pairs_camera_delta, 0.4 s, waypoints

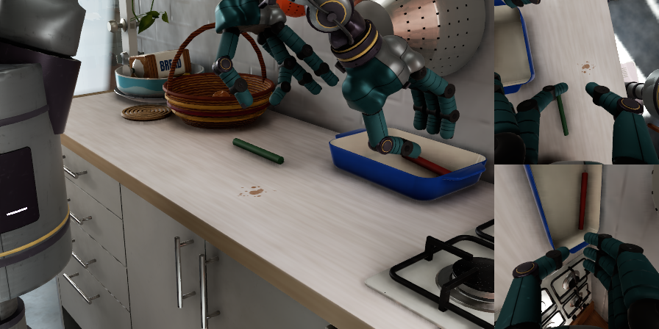R 341 -59 1181, 60 60 53, 66 -75 11, 32, tips 0 -32 232, 37 29 235, 0 29 235, -37 29 235. L 29 -152 1305, 15 98 -10, -90 9 -42, 41, tips 0 36 232, 37 -164 207, 0 -33 235, -37 -164 207. Camera 501, 0 -94 -35

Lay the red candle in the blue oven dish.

R: position x=-72 y=+1 z=-59 rotation rx=-1.3 ry=-1.1 rz=+6.2 thumb thumb_x=+0 thumb_y=+0 thumb_z=+0 index index_x=+0 index_y=+1 index_z=+0 middle middle_x=+0 middle_y=-1 middle_z=+0 ring ring_x=+0 ring_y=+0 ring_z=+0 | L: position x=+0 y=+0 z=+0 rotation rx=+0.2 ry=-0.1 rz=-0.1 grip=+1 thumb thumb_x=+0 thumb_y=+0 thumb_z=+0 index index_x=+0 index_y=+0 index_z=+0 middle middle_x=+0 middle_y=+1 middle_z=+0 ring ring_x=+0 ring_y=+0 ring_z=+0
